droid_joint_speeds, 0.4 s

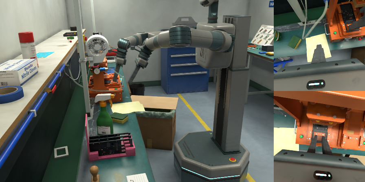R joints 86 16 -86 82 69 -86 67, 741 -34 133, 30 -2 -95, -2 -100 2, 20. L joints 105 38 -109 119 64 -71 88, 647 162 171, 50 -1 -87, 0 -100 1, 0. Torso joints 627. Base. Camera 774 1658 632, -10 -94 -33, -99 12 -3

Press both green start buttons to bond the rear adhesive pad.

[0.07, 0.00, 0.06, 0.02, 0.06, -0.09, 0.00, 0.84, 0.00, 0.00, 0.00, 0.00, 0.00, 0.00, 0.00, 1.00, 0.000, 0.000, 0.000, 0.000]
